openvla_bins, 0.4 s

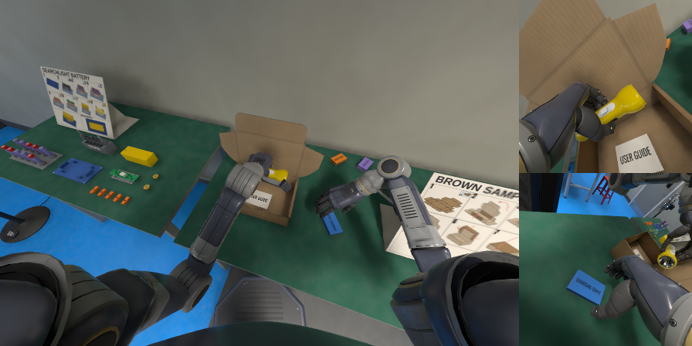R 268 144 628, 0 61 79, -98 15 -12, 75, tips 15 2 125, 21 92 126, 4 92 125, -12 92 122, -28 94 107. L 25 0 648, 9 37 92, -29 90 -34, 31, tips 15 -25 124, 21 -71 125, 4 -71 125, -13 -71 122, -27 -69 109. Base. Head 0 53. Camera 645, 0 -61 -80

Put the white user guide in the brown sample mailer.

129 144 129 128 128 126 189 128 131 128 128 125 128 128 125 128 128 125 128 128 125 129 128 148 155 128 128 128 43 128 128 128 128 128 128 128 128 128 128 128 128 128 128 128 128 128 128 128 128
